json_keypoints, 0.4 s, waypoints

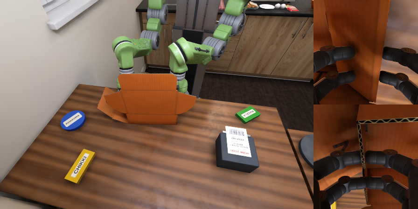R 563 -155 56, 30 8 -95, -28 96 -1, 0, tips 19 -8 130, 18 6 130, -18 5 127, -18 -6 127. L 507 41 64, 13 -2 -99, -30 95 -6, 29, tips 18 25 130, 18 -20 129, -18 -21 130, -18 25 130. Base. Camera 945 148 597, -59 -26 -76, -35 93 -4
{"right": {"points": [526.7, -165.1, 169.5, 565.9, -165.1, 55.6, 560.3, -145.9, 55.4], "thumb": [18.9, -8.3, 129.6], "index": [18.4, 5.9, 129.6], "middle": [-18.4, 5.4, 127.4], "ring": [-18.4, -5.5, 127.0]}, "left": {"points": [491.1, 43.4, 182.5, 500.0, 64.0, 62.1, 514.5, 17.3, 65.2], "thumb": [18.0, 24.8, 130.5], "index": [18.4, -20.3, 129.4], "middle": [-18.4, -20.6, 129.8], "ring": [-18.4, 25.0, 130.2]}, "base": [0.0, 0.0, 0.000]}

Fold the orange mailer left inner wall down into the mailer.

{"right": {"points": [528.3, -164.0, 156.0, 564.9, -164.1, 41.3, 559.3, -144.8, 41.3], "thumb": [18.8, 4.1, 121.5], "index": [18.4, -12.8, 117.5], "middle": [-18.4, -11.1, 116.7], "ring": [-18.4, 11.1, 117.5]}, "left": {"points": [491.8, 42.3, 152.5, 496.5, 70.1, 33.2, 511.6, 22.4, 33.2], "thumb": [18.0, 22.8, 130.5], "index": [18.4, -23.3, 130.4], "middle": [-18.4, -16.5, 130.8], "ring": [-18.4, 25.5, 130.6]}, "base": [0.1, 0.0, 0.000]}
